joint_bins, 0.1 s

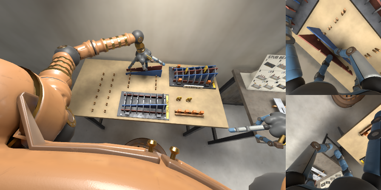R joints 106 84 -101 134 78 -86 15, 378 -517 247, 0 0 -100, 97 23 0, 14, tips 0 -17 179, 144 0 159, 0 17 179, -143 0 160. L joints 45 69 -95 87 76 -74 54, 741 186 121, 4 -22 -98, -98 -20 0, 13, tips 0 17 179, 146 -1 158, 0 -16 179, -146 0 158. Torso joints 481. Base. Head 17 62. Camera 98 17 867, 45 14 -88, 29 -96 0

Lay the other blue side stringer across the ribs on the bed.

128 128 128 128 128 128 128 20 128 128 128 128 128 128 128 128 128 128 128 128 128 128 128 128 128 128 128 18 128 128 128 128 128 128 128 128 128 128 128 128 128 128 128 128 128 128
